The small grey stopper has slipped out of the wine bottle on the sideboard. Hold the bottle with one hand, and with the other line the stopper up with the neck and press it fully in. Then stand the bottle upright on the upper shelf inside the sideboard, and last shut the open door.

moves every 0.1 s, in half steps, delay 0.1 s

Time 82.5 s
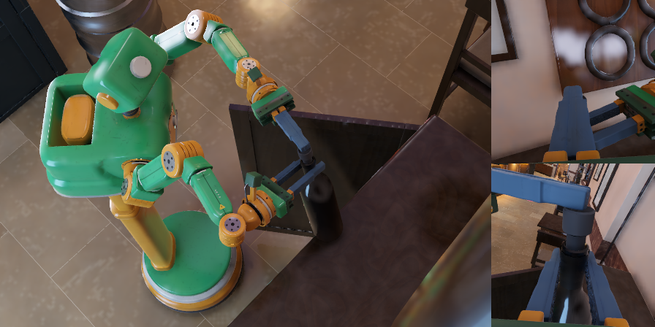C565 R517811396571517568570477432027e447808397 L510794392548484414413506450000e455816486

L507524495
hold
L507524495
hold
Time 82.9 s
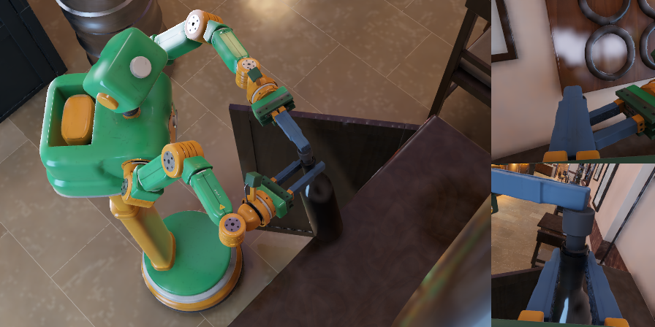C565 R517811396571517568570477432027e447808397 L510794392548484414413506450000e455816486

hold
hold
L507524495
hold
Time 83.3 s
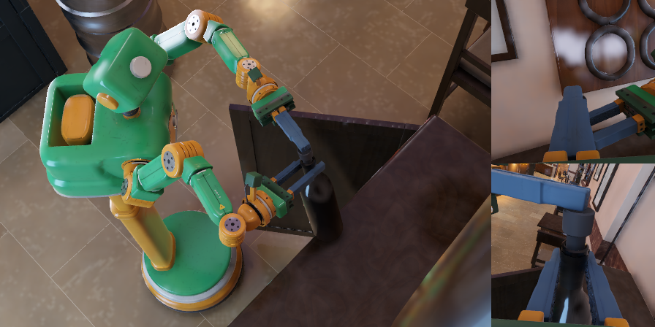C565 R517811396571517568570477432027e447808397 L510794392548484414413506450000e455816486

hold
L507526495
hold
hold
